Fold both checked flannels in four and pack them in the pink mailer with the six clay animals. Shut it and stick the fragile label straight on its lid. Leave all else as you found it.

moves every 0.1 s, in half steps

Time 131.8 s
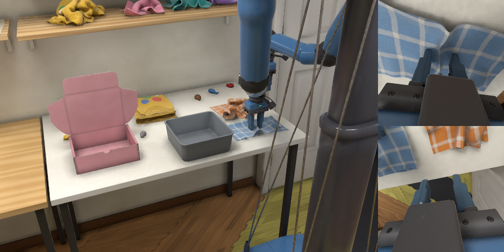C528 R587668648500600500467500594042e629607581 L571698608500600500592500539031e553611535

hold
L498508499500500500496
hold
L498506496500500500495
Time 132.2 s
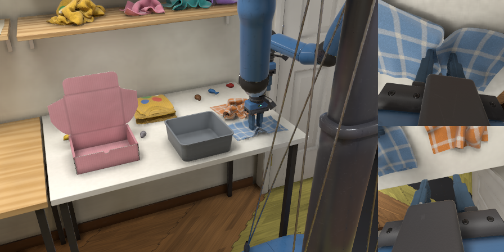C528 R587668648500600500467500594042e629607581 L571698608500600501592500539023e553611535

hold
L499508497499500502495
hold
L499508497500500500495
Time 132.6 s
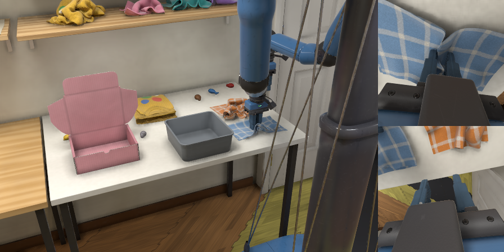C528 R586668648500600500467500594042e629607581 L571698608499600501592500539015e553611535

hold
L498506496498500499495
hold
L499508497499500502497
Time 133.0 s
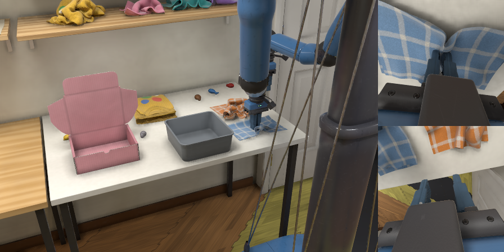C528 R586668648500600500467500594042e629607581 L571697608500600500592500539007e553611535

hold
hold
L499506497
hold
L499506497500500500490
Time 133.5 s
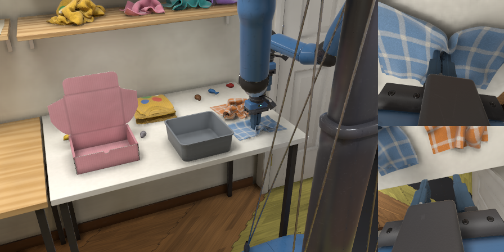C528 R586668648500600500467500594042e629607581 L571697608499600500592501539004e553611535

hold
hold
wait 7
L500500500
L499498497
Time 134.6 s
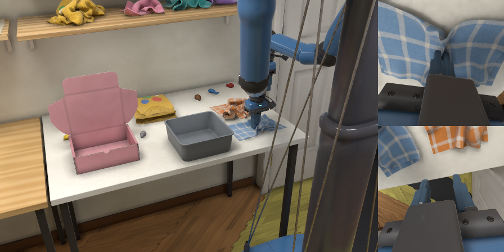C528 R586668648500600500467500594042e629607581 L571697608499600500592501539003e553611535

L499496497
L499486497498502499500
L499478497
L501476498
